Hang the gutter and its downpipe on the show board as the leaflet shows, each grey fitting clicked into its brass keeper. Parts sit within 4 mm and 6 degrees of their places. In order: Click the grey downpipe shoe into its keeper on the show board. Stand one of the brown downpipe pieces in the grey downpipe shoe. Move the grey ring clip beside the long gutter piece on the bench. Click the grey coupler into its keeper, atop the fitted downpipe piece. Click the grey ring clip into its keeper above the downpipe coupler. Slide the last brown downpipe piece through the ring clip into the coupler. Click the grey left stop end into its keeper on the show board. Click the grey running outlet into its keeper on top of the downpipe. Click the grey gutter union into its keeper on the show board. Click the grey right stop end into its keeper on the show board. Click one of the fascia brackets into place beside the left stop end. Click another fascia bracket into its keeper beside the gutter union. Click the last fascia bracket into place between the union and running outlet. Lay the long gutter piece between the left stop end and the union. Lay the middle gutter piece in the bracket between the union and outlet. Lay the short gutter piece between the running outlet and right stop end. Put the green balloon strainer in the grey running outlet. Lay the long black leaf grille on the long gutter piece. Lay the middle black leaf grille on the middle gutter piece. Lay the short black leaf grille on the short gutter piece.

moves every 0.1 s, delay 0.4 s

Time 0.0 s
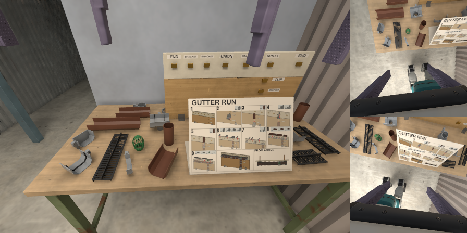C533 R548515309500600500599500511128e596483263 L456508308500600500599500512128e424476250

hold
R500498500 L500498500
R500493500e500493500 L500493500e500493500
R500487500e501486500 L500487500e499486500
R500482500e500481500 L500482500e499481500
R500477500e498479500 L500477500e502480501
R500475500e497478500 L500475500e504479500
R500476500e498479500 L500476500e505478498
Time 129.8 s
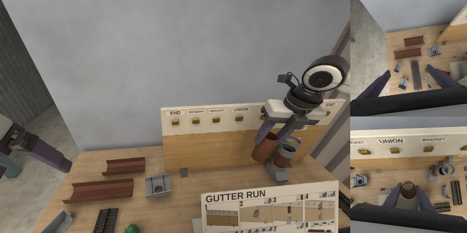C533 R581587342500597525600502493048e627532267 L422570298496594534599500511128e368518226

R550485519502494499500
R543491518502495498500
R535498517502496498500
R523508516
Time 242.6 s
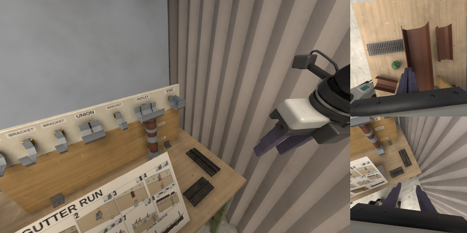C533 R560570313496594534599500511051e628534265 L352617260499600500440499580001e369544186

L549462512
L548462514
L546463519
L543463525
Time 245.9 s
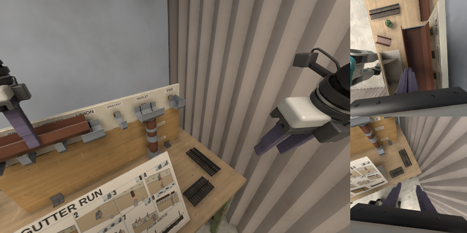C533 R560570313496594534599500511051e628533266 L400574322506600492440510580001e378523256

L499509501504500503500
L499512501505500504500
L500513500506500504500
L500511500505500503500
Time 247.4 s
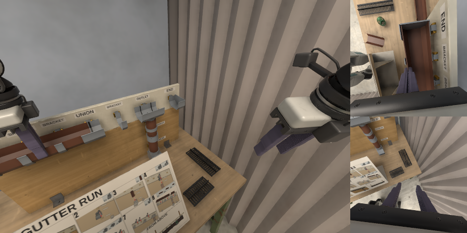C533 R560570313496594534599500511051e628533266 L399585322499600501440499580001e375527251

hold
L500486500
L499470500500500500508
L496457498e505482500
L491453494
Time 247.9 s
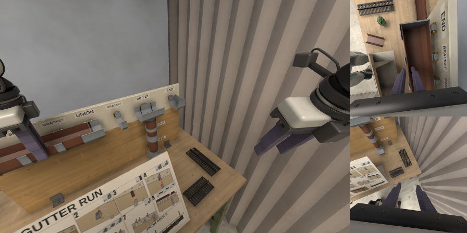C533 R560570313496594534599500511051e628533266 L399585322499600501440499580020e375527251

L478462488501500501500
L465477482502500502500
L454493476503499503500
L449505473503499503500
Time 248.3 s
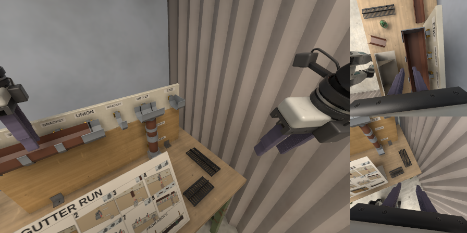C533 R560570313496594534599500511051e628534266 L398571322499600501440499580028e376523252

L447512473503500503500
L448517473503500503500
L450522474503500503500
L451527475503500503500
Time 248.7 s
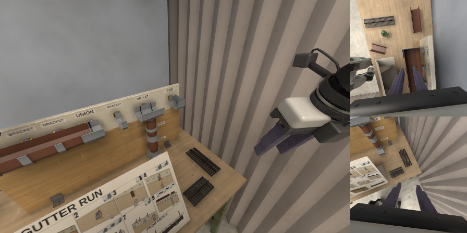C533 R560570313496594534599500511051e628534266 L382563313496600505439494579028e372522243

L454532476503499502500
L457535478503499502500
L459539480502500503500
L461543482502500503500
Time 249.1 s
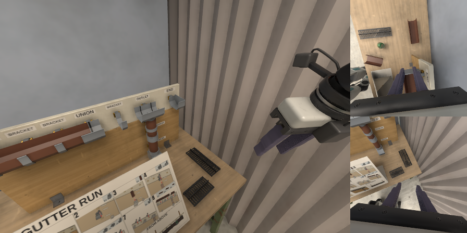C533 R560570313496594534599500511051e628534266 L359572301493599510440488579028e365531226

L464547485502500502500
L468549488502500502500
L472552493502499502500
L475554497502499501500
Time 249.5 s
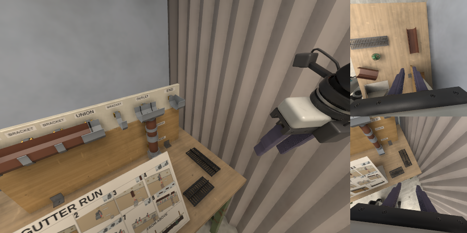C533 R560570313496594534599500511051e628534266 L342586292490599513440483578028e364540213

L480556501
L484557504501500501500
L488554507
L492549509
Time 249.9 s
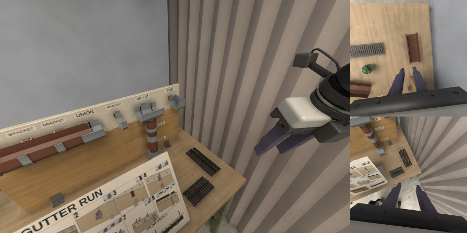C533 R560570313496594534599500511051e628534266 L326611287487598516440479577028e364544206

L495541509
L497532507e501503523
L498521504e502501516
L498511504
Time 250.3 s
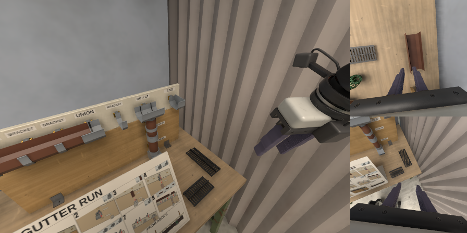C533 R560570313496594534599500511051e628534266 L319635288486598517440478577028e363544213

hold
L500502501
hold
hold
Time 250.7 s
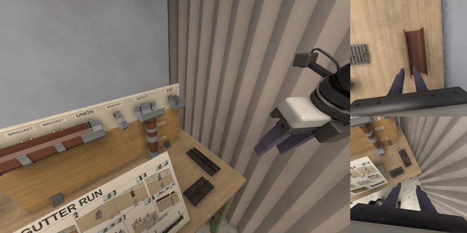C533 R560570313496594534599500511051e628533266 L318647290486598517440478577028e364546224

hold
L499510504
L498520507501501500500
L498524507
L498522505
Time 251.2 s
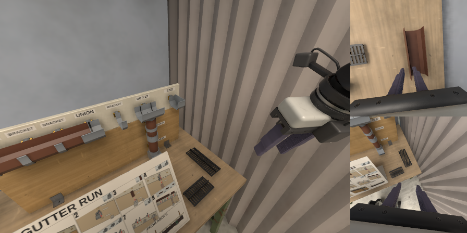C533 R560570313496594534599500511051e628533266 L318648291486598517440478577028e364546225

L498515503
L498508502500500500472
L499504501
hold
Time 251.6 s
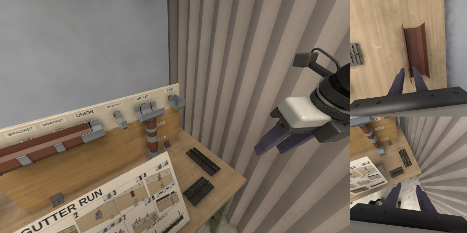C533 R560570313496594534599500511051e628533266 L317655293487597518441477577028e366549231

hold
L500500500
hold
hold
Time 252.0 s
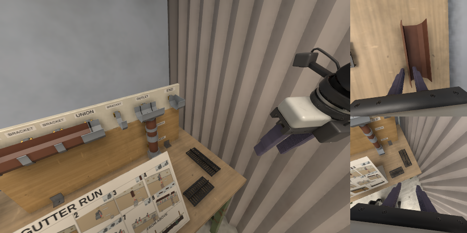C533 R560570313496594534599500511051e628533266 L316660294487597518441478577028e367553235

hold
hold
L500486500
L500470500
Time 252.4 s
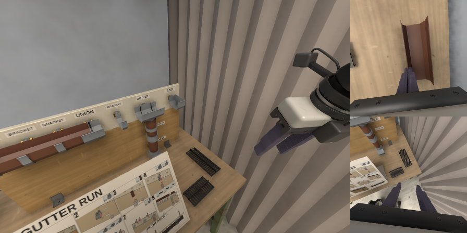C533 R560570313496594534599500511051e628533266 L316660294487597518441478577001e367553235

L500454500
L501444500
L500440500
L500439500
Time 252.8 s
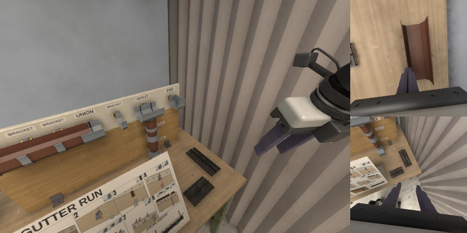C533 R560570313496594534599500511051e628533265 L317658294487597518441478577001e367552233

L500439500
L500439500
L501439500
L503440500
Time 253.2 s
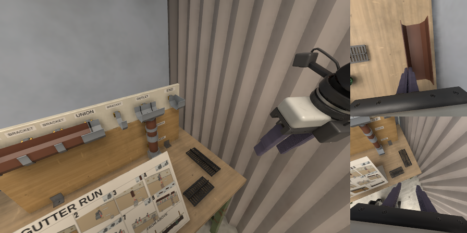C533 R560570313496594534599500511051e628533266 L316632294487597518441477577001e364544222

L509441500500499500500
L516441500500497499500
L524444499500496499500
L531448499500496498500e501489502
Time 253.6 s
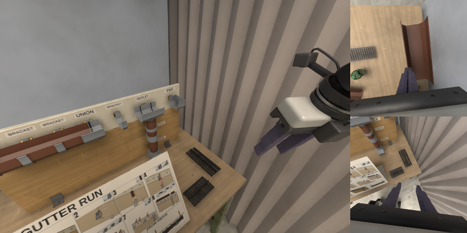C533 R560570313496594534599500511051e628533266 L317605294487597518440477577001e364541216

L538453499500495497500e502489500
L545458500500494497500
L550464501500493497500
L553468504500492496500
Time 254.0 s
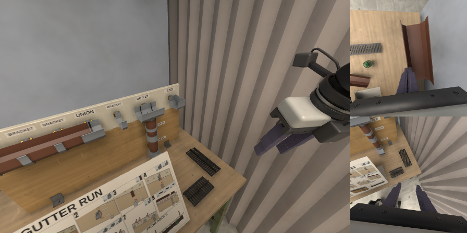C533 R560570313496594534599500511051e628534266 L325580293487597518436478574001e364538216

L554473511500491496500
L554478519500490495500
L553485528500489495500
L550492535500488495500e510477530
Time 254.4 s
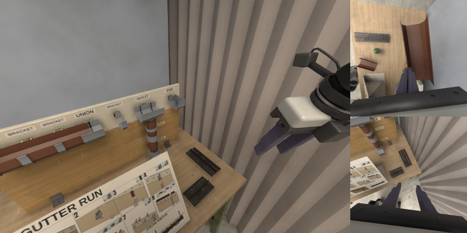C533 R560569313496594534599500511051e628533266 L344562293489598518428480567001e364534217

L543498538500489495500
L534501537500491496500
L526504532500493497500
L519504526500494498500
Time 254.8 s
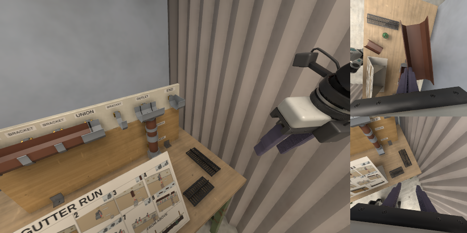C533 R560569313496594534599500511051e628533266 L367553303493598516417485554001e366527226

L512502517500496498500
L507501510
L503500505501499500500
L501500502
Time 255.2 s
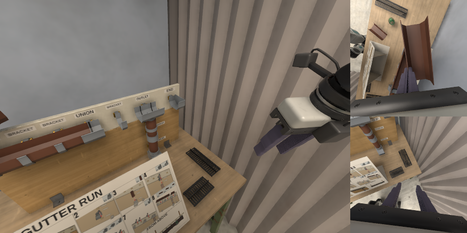C533 R560570313496594534599500511051e628533265 L381554318496599515410490542001e371519239

hold
hold
hold
B493500498
